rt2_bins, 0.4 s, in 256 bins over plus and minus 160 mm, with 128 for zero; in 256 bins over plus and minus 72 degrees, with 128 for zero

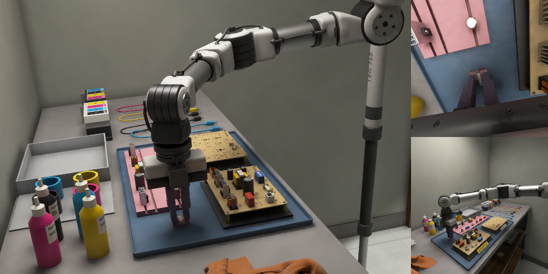R 825 240 28, 0 -1 -100, -100 6 0, 13. Base. Camera 980 1039 490, -25 -90 -36, -95 29 -7

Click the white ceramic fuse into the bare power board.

0 128 128 126 128 128 128 224 128 128 128
